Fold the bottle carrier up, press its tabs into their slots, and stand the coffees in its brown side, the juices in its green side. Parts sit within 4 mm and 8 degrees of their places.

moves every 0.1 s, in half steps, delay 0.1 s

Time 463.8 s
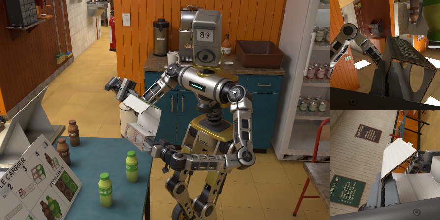C526 R473648573561500421466590473003e466700659 L484693558439500579426465443002e588698528

R514548511547500440500e519524534 L486496491475500534500
R520552514539500452500 L486494489465500545500
R520552514528498465500 L484490488458500555500
R511554510518498477500 L484488488453500560500
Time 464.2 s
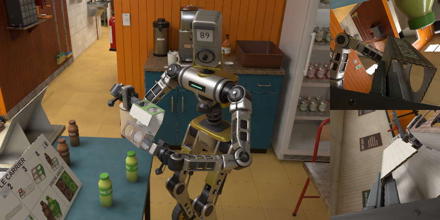C526 R477658575561500421506600505003e470705666 L481692556439500579439437452003e585699530

R501550503511498487500 L485486490453500560500
R491540491501500498500 L490486493463500549500
R486528487495500506500 L495488496474500536500
R489514490 L498492499485502522500
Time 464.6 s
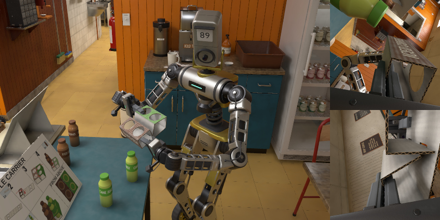C526 R477668576562500421517598513003e474709670 L478690553438501578471407477003e581700531

hold
R498500499
L501498503
hold
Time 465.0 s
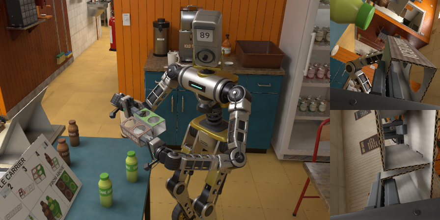C526 R476670575562500421514598511003e474709670 L478689553438500578480403484002e580700531

R494502495501500498500
R489506490504500497500
R493508492505500494500
R499506497506500492500
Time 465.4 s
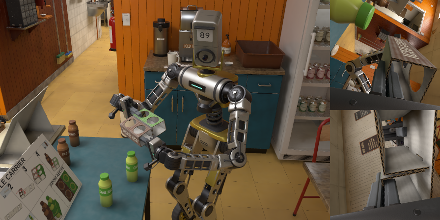C526 R474671574562500421516598512003e474708669 L478689553438500578480403484002e580700531

R502506501507500490500
R500506500507500490500
hold
R501502498503500499500
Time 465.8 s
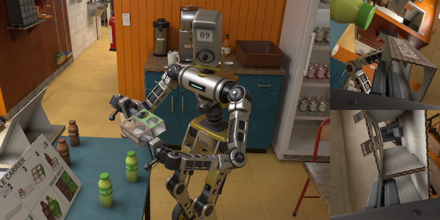C526 R475672574562499421521596516003e474709669 L478689553438500578479404484002e580700531

R501498498497500505500
R499496497492500512500
R498496499
hold
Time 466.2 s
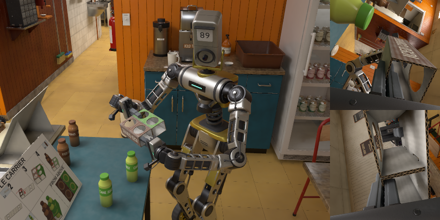C526 R475671574562500422518597515003e474708669 L477689553437500578480403484002e580700531

R498498499496502503500
hold
R499498497496502503532
hold
hold
